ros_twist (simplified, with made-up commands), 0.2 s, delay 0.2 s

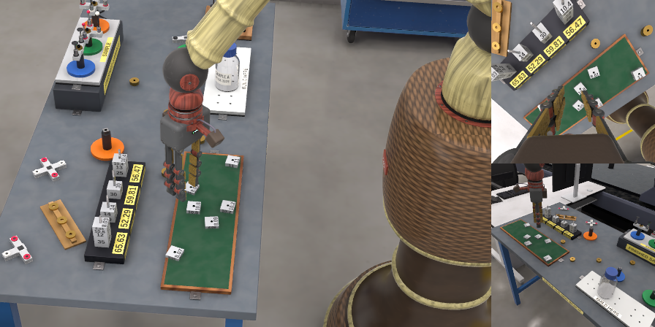R 635 167 97, 1 0 -100, -63 -78 -1, 37. Camera 528 1379 1231, -1 -75 -66, -100 -3 4

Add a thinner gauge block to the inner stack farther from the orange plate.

twist: {linear: {x: -0.133, y: -0.031, z: -0.060}, angular: {x: -0.03, y: -0.03, z: 0.84}}
gripper: {position: 0.037}
